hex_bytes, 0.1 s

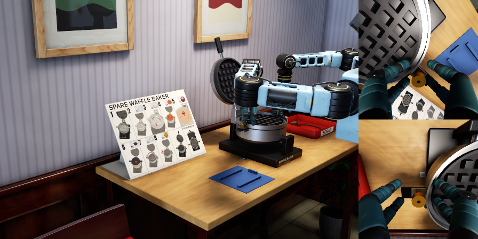R 468 489 1843, 0 100 0, -70 0 -71, 55, tips 18 -36 132, 19 35 132, -19 35 131, -19 -35 131. L 289 488 1677, 0 100 0, -3 0 -100, 29, tips 19 23 131, 19 -22 131, -19 -23 131, -19 23 131. Base. Camera 664, 0 28 96, 100 -1 0

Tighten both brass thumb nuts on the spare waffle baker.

7FF7FF78C80080080072E80080D806800800800800800800800800800800800800800800764B49800800800800800800800800800800800800800800800
